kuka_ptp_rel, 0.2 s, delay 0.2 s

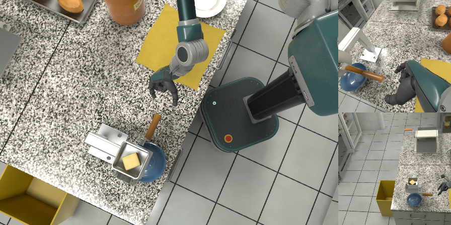R joints 84 59 -121 131 -153 56 -20, 432 -105 1035, 16 65 -74, 65 -64 -42, 47, tips 15 5 124, 15 89 125, 6 44 74, -10 40 66, -21 39 59. Torso joints 886. Camera 481 68 2055, -5 -12 -99, -94 35 0

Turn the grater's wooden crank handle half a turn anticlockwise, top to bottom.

PTP_REL {A1 0.44, A2 0.42, A3 0.21, A4 0.51, A5 0.63, A6 0.26, A7 -0.43}
